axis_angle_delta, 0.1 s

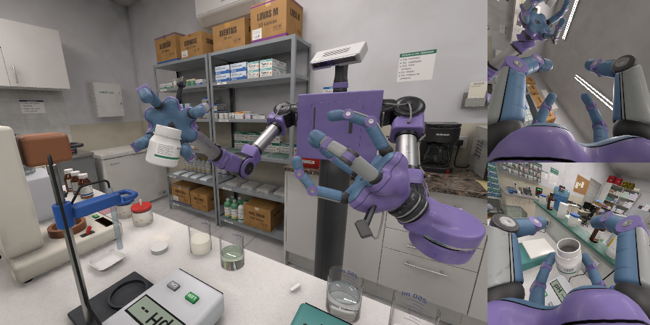R 860 -196 410, 71 71 -1, 62 -63 -46, 98, tips 0 -68 179, 68 0 179, 3 50 180, -49 -4 180. L 712 56 379, 8 -81 57, 94 25 23, 91, tips 0 55 179, 55 0 179, -1 -56 179, -54 0 178. Camera 1162 152 446, -84 -50 -24, -50 86 -3

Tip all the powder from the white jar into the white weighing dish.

right position: 2.2 -6.0 0.1; rotation: -0.78 0.02 -0.63 12.7; gripper: 8.4; thumb: 0.0 -0.1 0.0; index: 0.0 0.0 0.0; middle: -0.3 -0.7 -0.1; ring: 0.6 0.4 -0.2
left position: 0.0 0.0 0.0; rotation: -0.78 -0.45 -0.45 0.1; gripper: 9.0; thumb: 0.0 0.1 0.0; index: 0.0 0.0 0.0; middle: 0.0 0.0 0.0; ring: 0.0 0.0 0.0
